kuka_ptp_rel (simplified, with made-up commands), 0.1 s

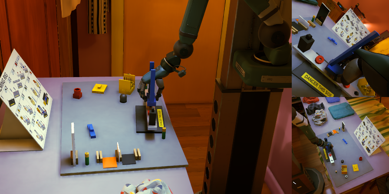R joints 97 33 134 -25 -4, 17 -441 113, -4 0 -100, -7 -100 0, 28, tips 14 25 124, 23 67 125, 6 68 125. Torso joints 715. Base. Camera 1484 -647 885, -88 11 -46, 11 99 4

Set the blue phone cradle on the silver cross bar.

PTP_REL {A1 0.02, A2 0.38, A3 -0.19, A4 -0.18, A5 0.19}
GRIP(13.2)
